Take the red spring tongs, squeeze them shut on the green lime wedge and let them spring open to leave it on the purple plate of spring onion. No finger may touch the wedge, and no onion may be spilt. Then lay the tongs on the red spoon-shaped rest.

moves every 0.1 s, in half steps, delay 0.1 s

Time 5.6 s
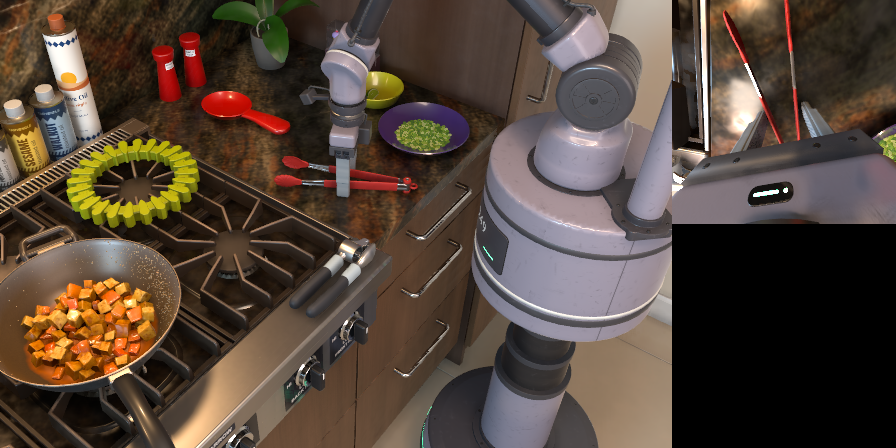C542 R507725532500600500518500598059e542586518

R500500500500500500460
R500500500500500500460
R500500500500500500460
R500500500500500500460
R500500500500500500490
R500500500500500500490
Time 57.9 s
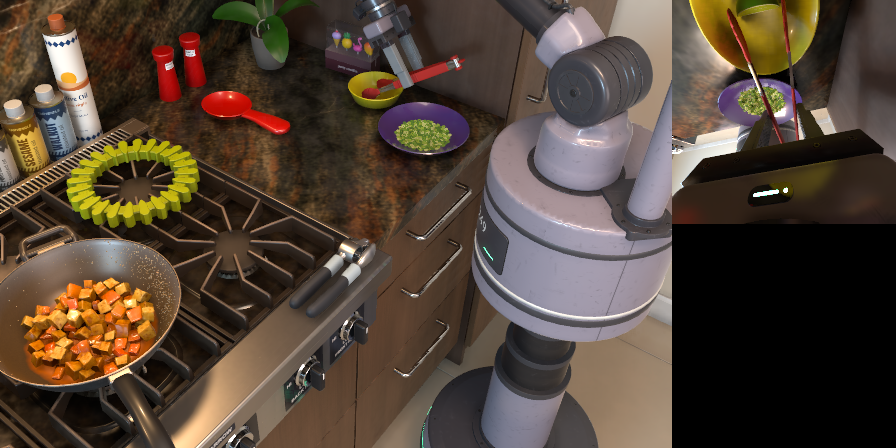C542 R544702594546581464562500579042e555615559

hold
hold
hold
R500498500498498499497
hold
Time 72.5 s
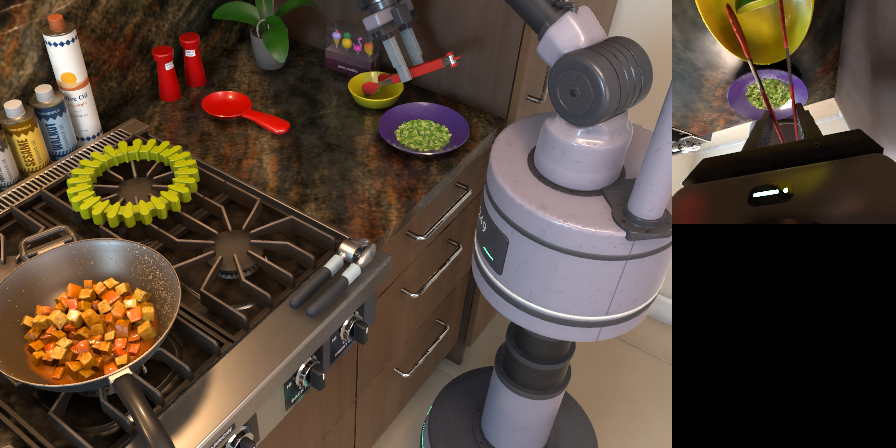C542 R543697591542581460570500572039e556610558

R500498500
hold
hold
R500482500
R501466498
R506454490
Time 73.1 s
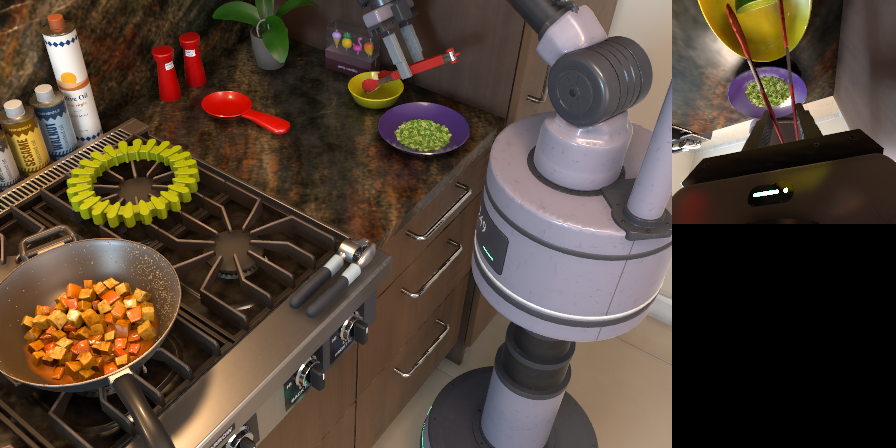C542 R543695591542581460569500572039e557609558

R514452480
R527468460
R541486440
R545496431
R547500430
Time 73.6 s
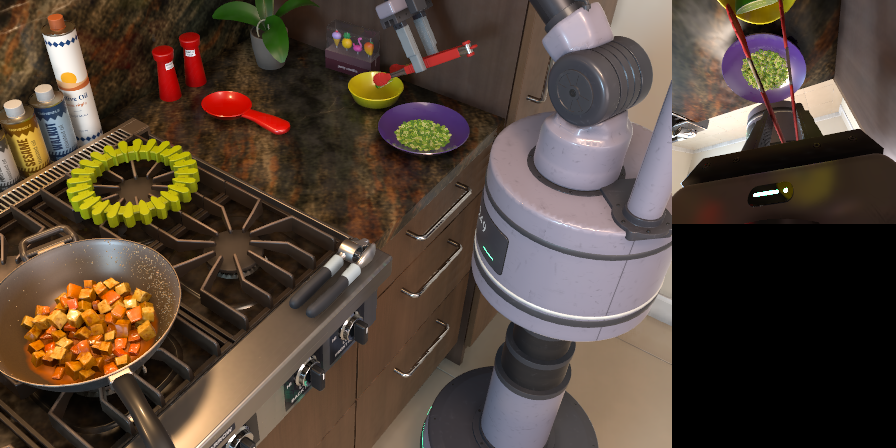C542 R552687578542581460569500572039e563591549

R547500430
R547500430
R545500431497500497500
R544502433
R542510438
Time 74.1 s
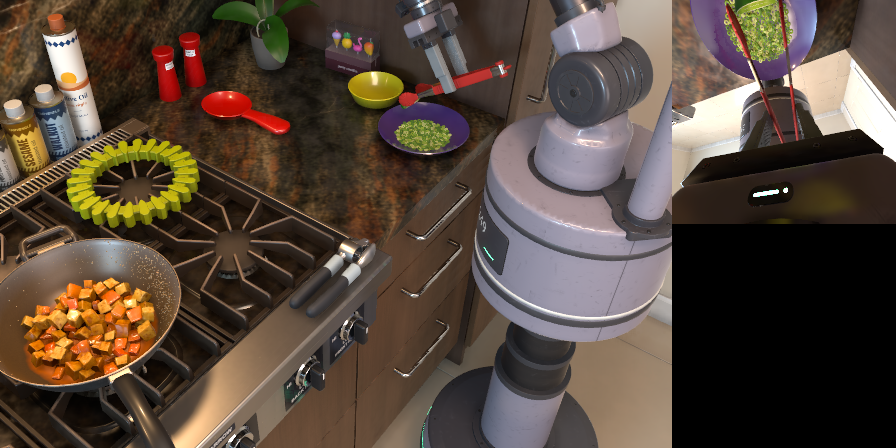C542 R565688560543581459569500572039e569578540

R537520445
R524532465
R509540487
R503538497
R500530500
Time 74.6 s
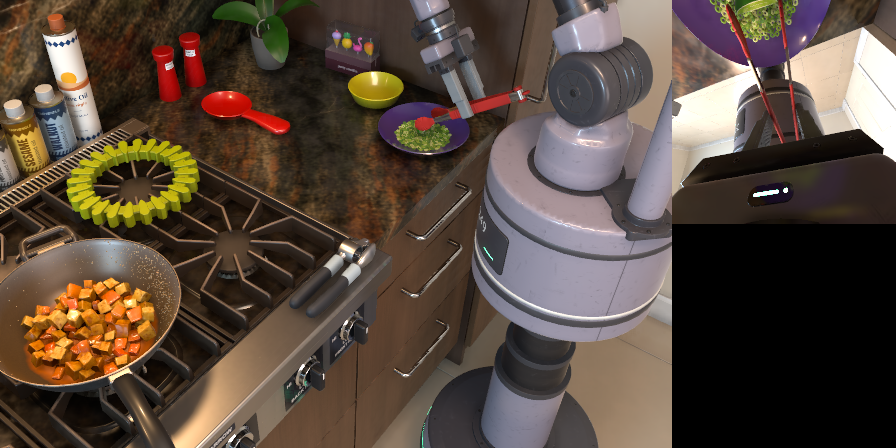C542 R570696552543580458569500572039e569578539

R500514500
hold
R500500500
R500500500
hold
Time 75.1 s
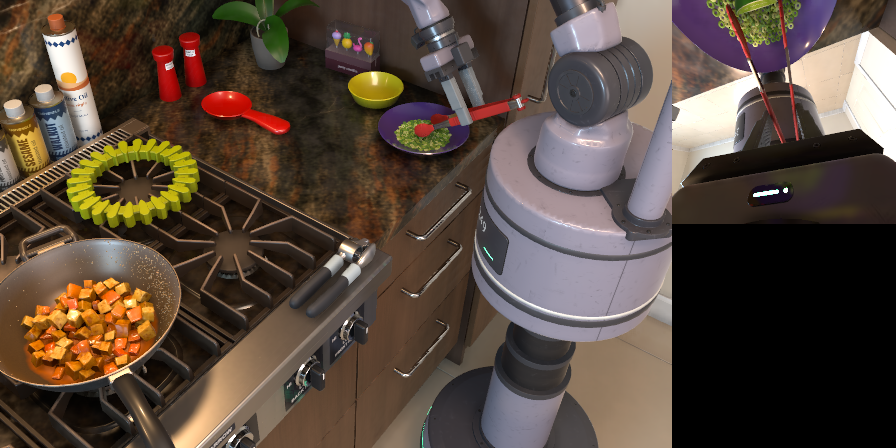C542 R570699551543580459569500572039e568579541

hold
hold
R500500500500500500510
hold
hold
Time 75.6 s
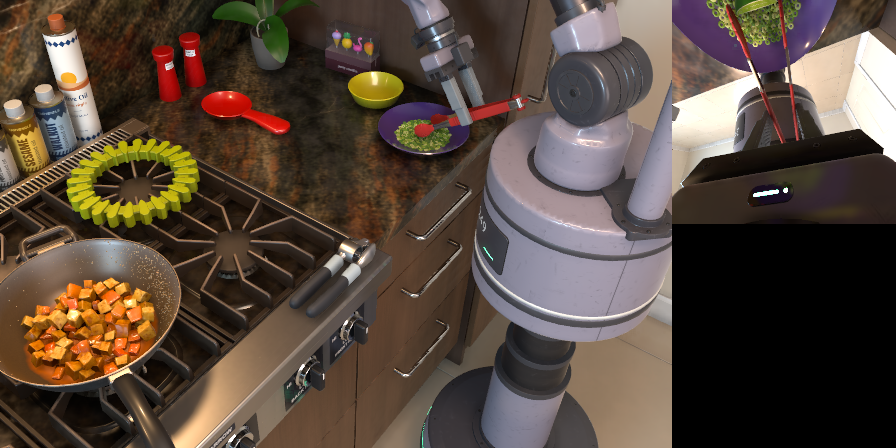C542 R570699552543580459569500572039e568580541

hold
hold
R500500500500500500492
hold
hold
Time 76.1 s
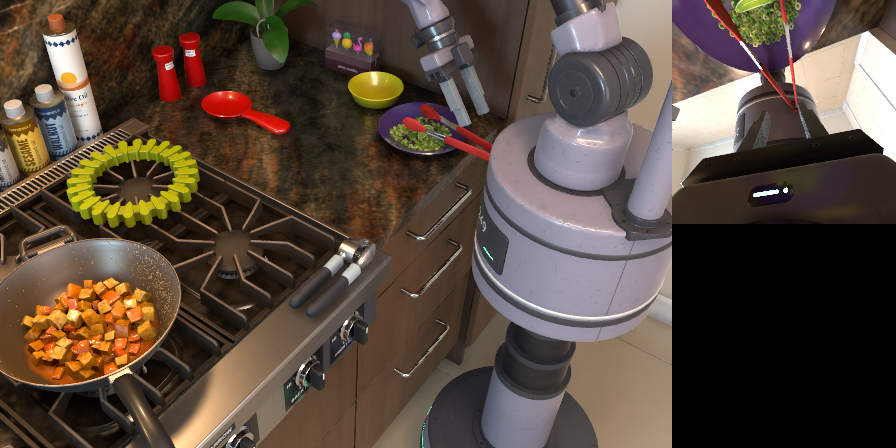C542 R570699552543580459569500572041e568580541

hold
hold
hold
R503500497
R505498494
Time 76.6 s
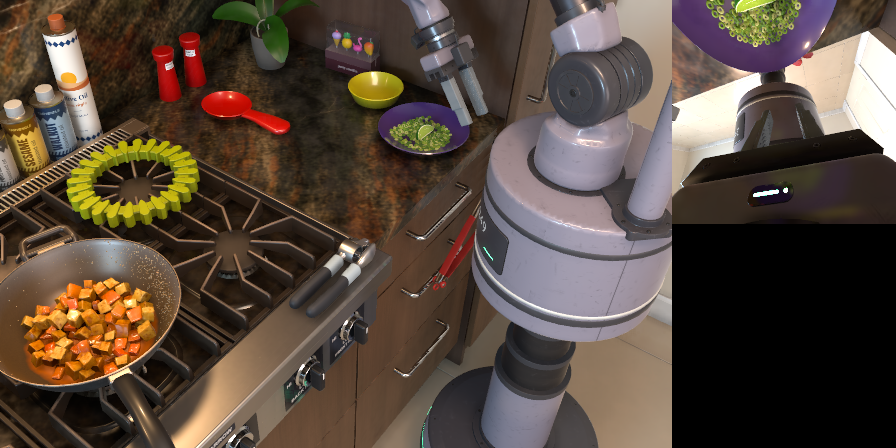C542 R570699551543580459569500572041e568580541

R509498492
R512498489
R510496488
R509496489
hold
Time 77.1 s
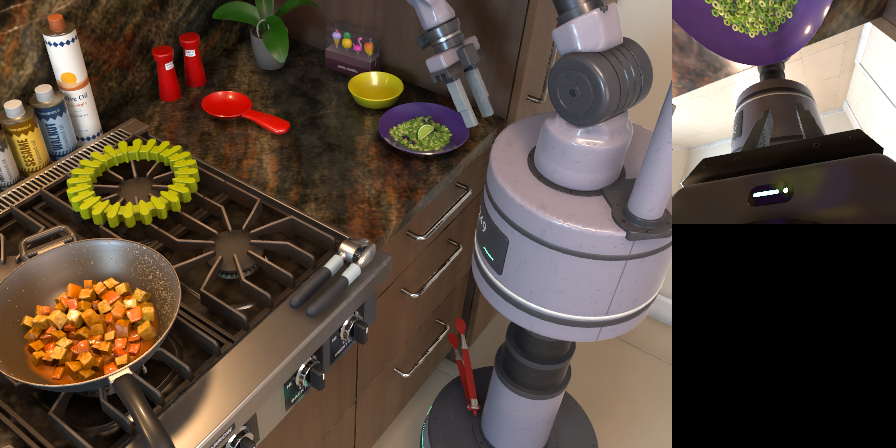C542 R573698549543580459569500572041e570578540

hold
R500500500500500500460
hold
hold
hold
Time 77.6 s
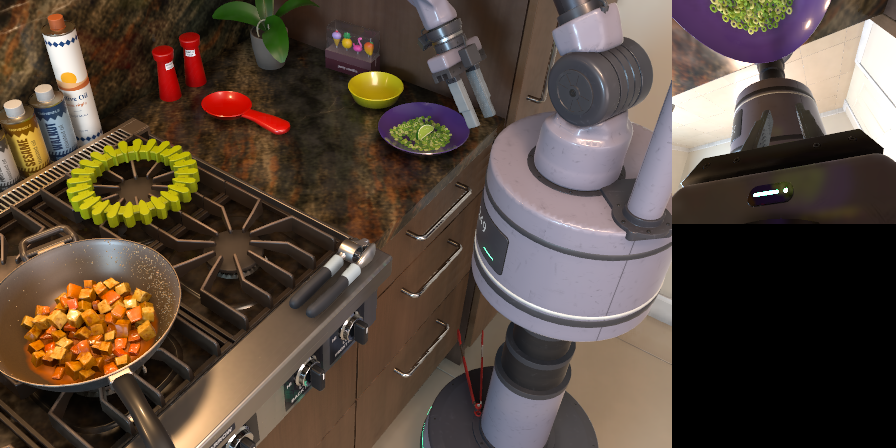C542 R574698548543581459569500572022e570577539

hold
hold
hold
R500494500
R500486500
